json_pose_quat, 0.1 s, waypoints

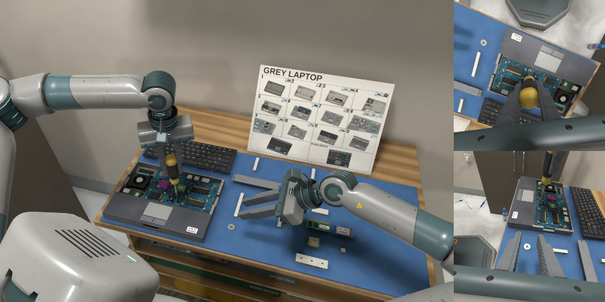R 467 -183 940, 15 78 -61, 98 -19 -1, 32. L 541 21 995, 0 0 -100, -33 94 0, 29. Base. Camera -56 -180 1696, 69 6 -72, 8 -100 0
{"right": {"position": [0.467, -0.183, 0.940], "rotation": [0.283, -0.694, -0.569, -0.338], "gripper": 0.032}, "left": {"position": [0.541, 0.021, 0.995], "rotation": [0.000, -0.168, 0.986, 0.000], "gripper": 0.029}, "base": [0.000, 0.000, 0.000]}

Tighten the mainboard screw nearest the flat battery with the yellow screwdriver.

{"right": {"position": [0.468, -0.183, 0.940], "rotation": [0.282, -0.694, -0.570, -0.339]}, "left": {"position": [0.543, 0.023, 1.017], "rotation": [0.000, -0.278, 0.960, 0.001], "gripper": 0.020}}
